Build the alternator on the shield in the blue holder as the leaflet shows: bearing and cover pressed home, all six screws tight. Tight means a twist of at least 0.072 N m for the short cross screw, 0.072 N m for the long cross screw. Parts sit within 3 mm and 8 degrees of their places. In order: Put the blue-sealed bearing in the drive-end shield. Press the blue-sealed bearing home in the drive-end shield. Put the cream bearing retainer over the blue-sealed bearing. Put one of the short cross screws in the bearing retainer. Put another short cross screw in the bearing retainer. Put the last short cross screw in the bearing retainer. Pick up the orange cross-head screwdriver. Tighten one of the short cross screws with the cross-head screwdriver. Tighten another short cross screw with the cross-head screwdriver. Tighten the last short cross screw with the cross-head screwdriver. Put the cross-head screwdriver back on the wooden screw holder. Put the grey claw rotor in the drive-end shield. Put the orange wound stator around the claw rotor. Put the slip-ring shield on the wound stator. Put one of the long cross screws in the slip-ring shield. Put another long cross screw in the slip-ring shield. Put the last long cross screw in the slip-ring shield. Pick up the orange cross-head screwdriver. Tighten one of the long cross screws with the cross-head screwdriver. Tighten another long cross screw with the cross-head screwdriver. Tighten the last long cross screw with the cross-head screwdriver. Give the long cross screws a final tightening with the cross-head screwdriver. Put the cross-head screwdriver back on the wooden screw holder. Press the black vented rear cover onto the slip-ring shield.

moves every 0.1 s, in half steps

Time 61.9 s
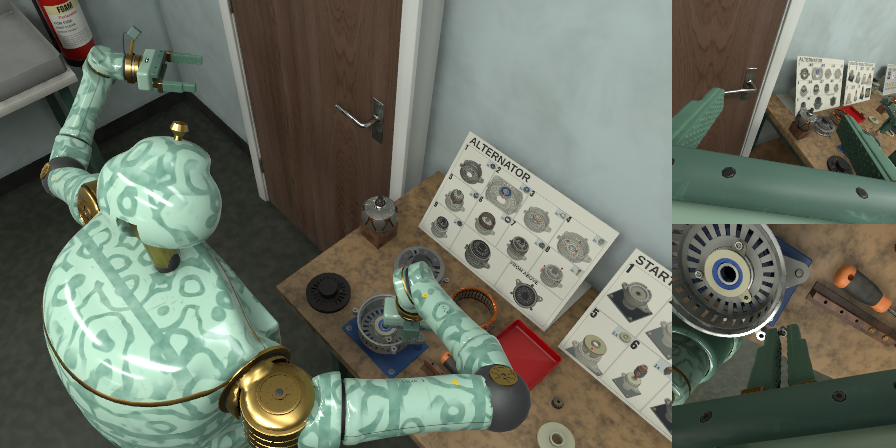C552 R529787392500600500600500492008e552706328 L412717530599514502504488401110e346731461

R446516539500456500500
R460536528500464500500
R475552516500472500500
R488550505502484502500
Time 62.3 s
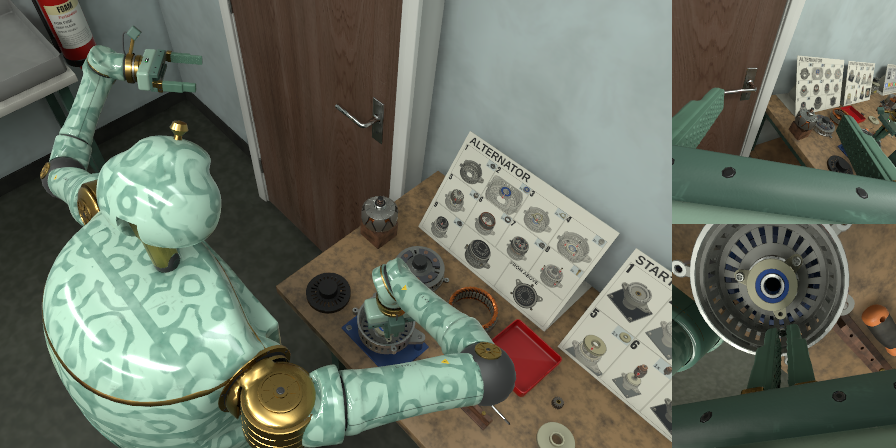C552 R521796398500600499598500517008e550710339 L412717531599514502504488401110e346731461

R496538502502494500500
R500520500
R500506498500500500500
hold
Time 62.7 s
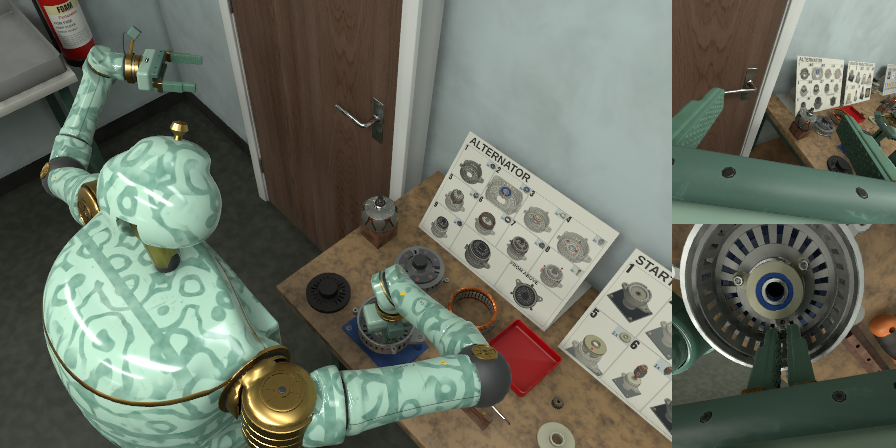C552 R521800398500600500598500518008e549713339 L412717530599514502504488401110e346731461

hold
R500504500
R500512500
R500514500
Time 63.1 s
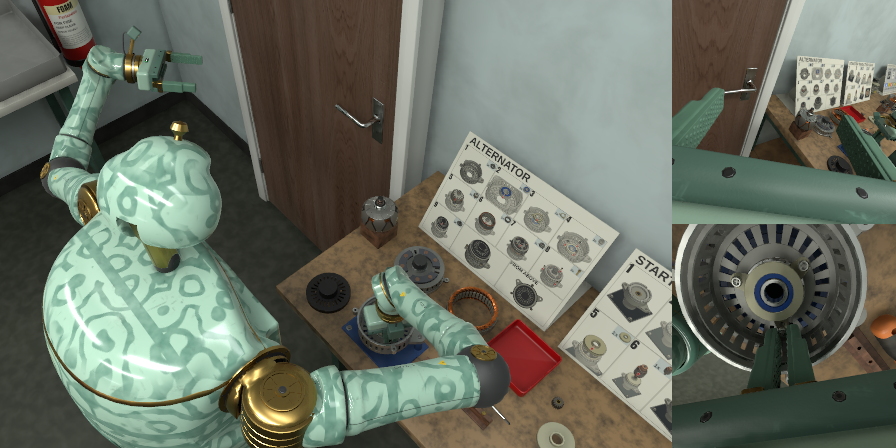C552 R521801398500600500598500518008e549714339 L412717530599514502504488401110e346731461

R500510500
R498508500
R498510500
hold
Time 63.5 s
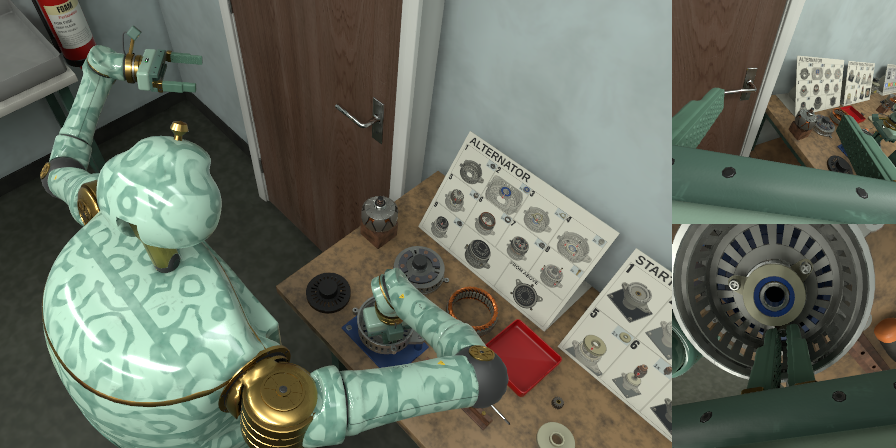C552 R521803398500600500598500518008e548716340 L412717530599514502504488401110e346731461

hold
hold
R500500498500500500514
R500500498500500500509
hold
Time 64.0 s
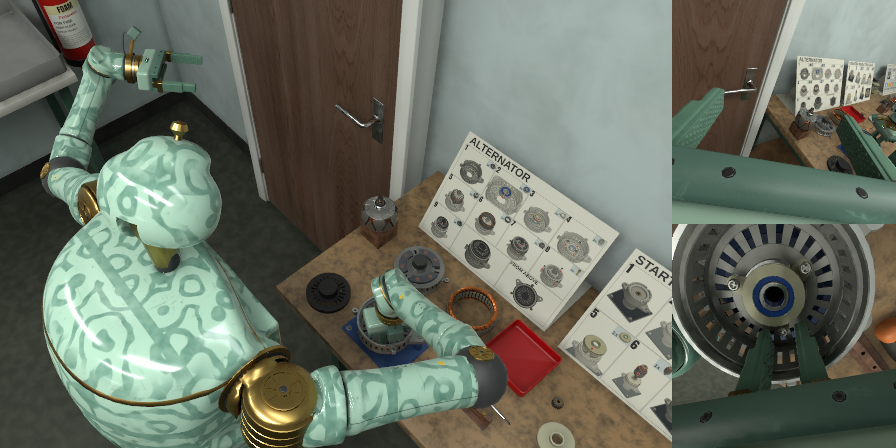C552 R521804398500600500598500518022e548716340 L412717530599514502504488401110e346731461

R500498500
hold
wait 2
R500480500
R502458500504498500500
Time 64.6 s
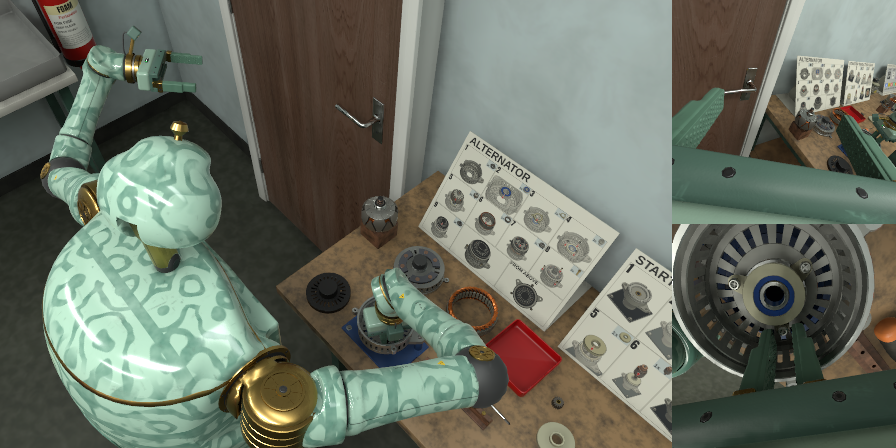C552 R521802398500600500598500518017e548715340 L412717530599514502504488401110e346731461

R504436500510494503500
R506418498514490503505
R514410495518488505500
R523412491522486507507
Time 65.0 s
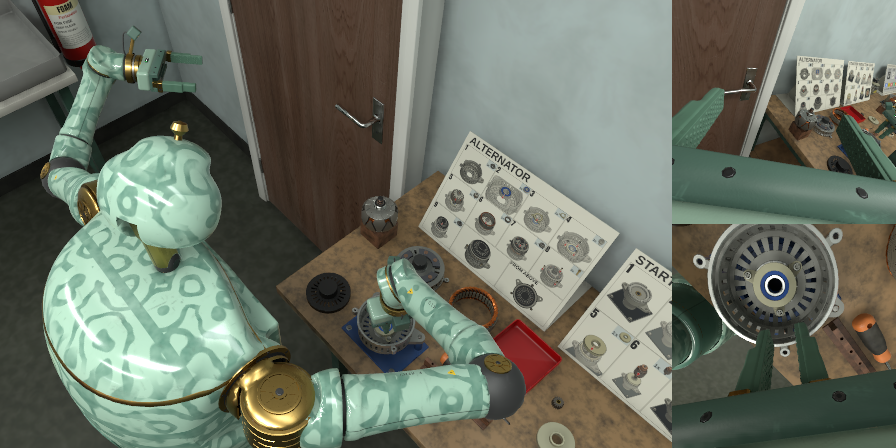C552 R523786398498599510597500525022e552706331 L412717530599514502504488401110e346731461

R535432486522486507500
R545458481522486507504
R556486475523484509500
R560510472523484511505
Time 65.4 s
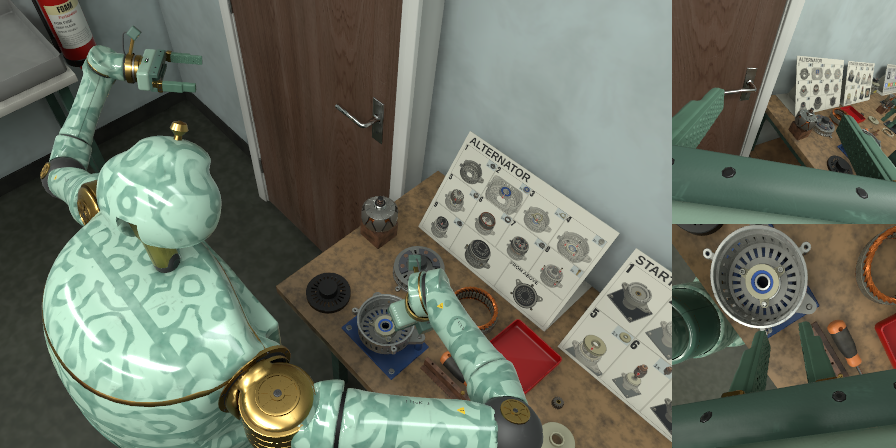C552 R530775395491597524594500534030e552702312 L412717530599514502504488401110e346731461

R564532472527482514500
R564548470529480516504
R564556468529478516500
R562562470529480516500
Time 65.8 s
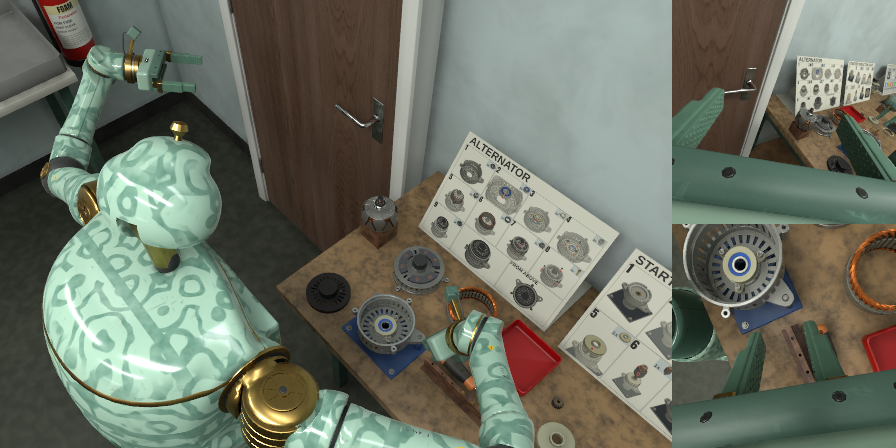C552 R544783389477588541588502547039e549709299 L412717530599514502504488401110e346731461

R558566472527482514500
R552568471523484513500
R546566475519486513500
R539558478513490509505
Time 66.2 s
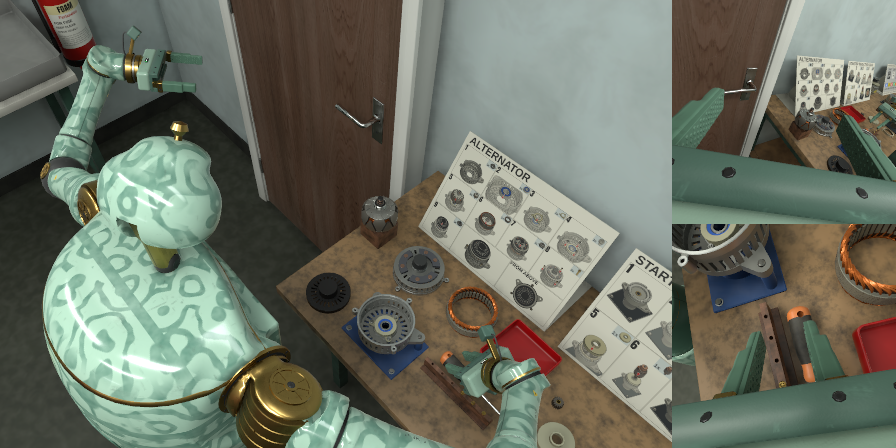C552 R557797383462576553582501558039e547720301 L412717530599514502504488401110e346731461

R529544486508494504500
R519528491504496502497
R508512495502498500500
hold
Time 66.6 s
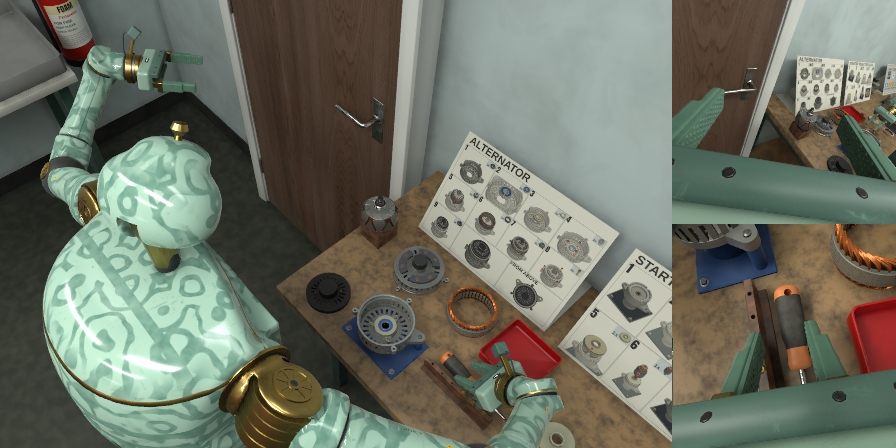C552 R563805380456571556579500561040e546726306 L412717530599514502504488401110e346731461

hold
R500500500
hold
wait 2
R500510508500502500500
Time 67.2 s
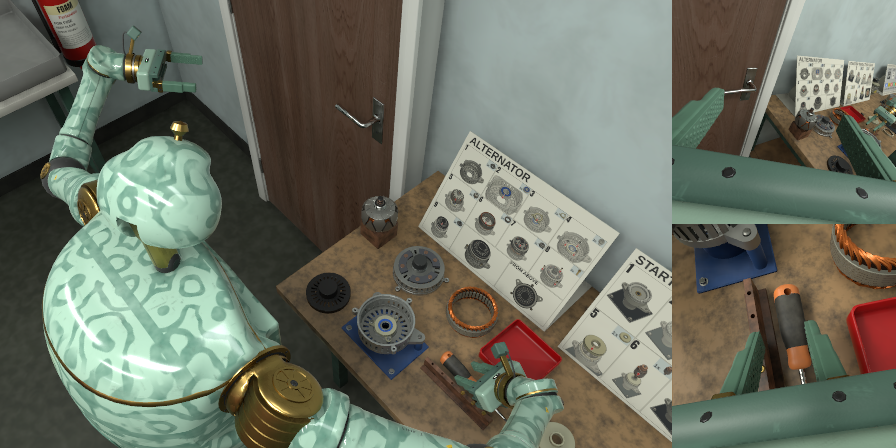C552 R563806380457571556579500561040e546726306 L412717530599514502504488401110e346731461

R499524516
R497528518500504500500
R497526516
R495524512
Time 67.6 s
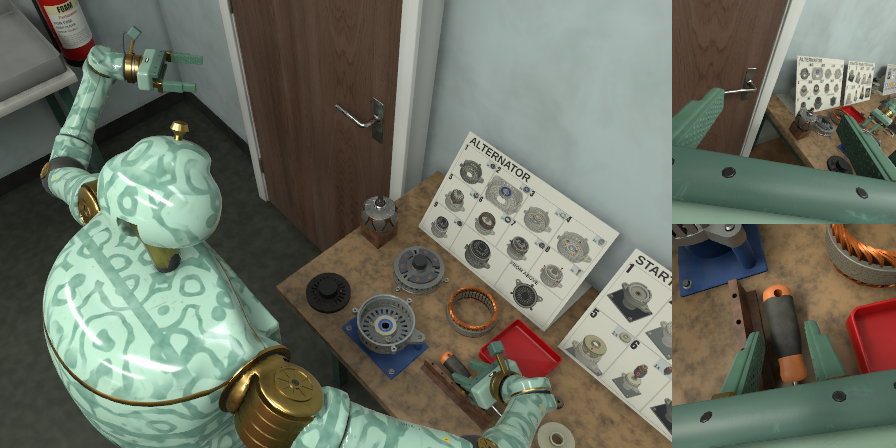C552 R562812384458571557580500559040e545730310 L412717530599514502504488401110e346731461

R493522512
R493522510
R493518510
R496510504
